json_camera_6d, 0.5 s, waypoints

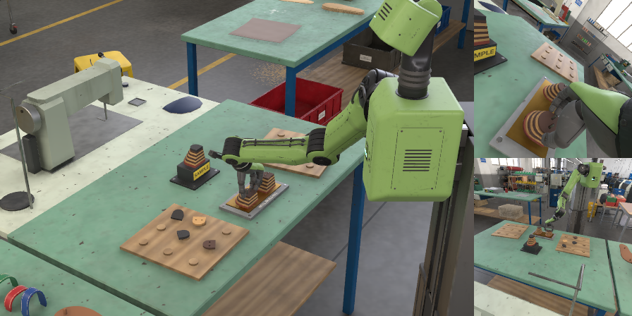R 38 104 2282, 1 88 47, 56 -40 73, 43, tips 15 16 124, 23 75 125, 7 75 126, -11 43 56. Base. Camera 1283, -1 -87 -49
{"arm": {"position": [0.038, 0.104, 2.282], "rotation": [-0.832, -0.257, 0.493, 0.555, -0.396, 0.731], "gripper": 0.043, "thumb": [0.015, 0.016, 0.124], "index": [0.023, 0.075, 0.125], "middle": [0.007, 0.075, 0.126], "ring": [-0.011, 0.043, 0.056]}, "base": [0.000, 0.000, 0.000]}

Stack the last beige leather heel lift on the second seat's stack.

{"arm": {"position": [0.038, 0.059, 2.256], "rotation": [-0.826, -0.258, 0.501, 0.562, -0.437, 0.702], "gripper": 0.056, "thumb": [0.015, 0.010, 0.124], "index": [0.024, 0.083, 0.125], "middle": [0.007, 0.082, 0.126], "ring": [-0.010, 0.041, 0.065]}, "base": [0.000, 0.000, -0.001]}
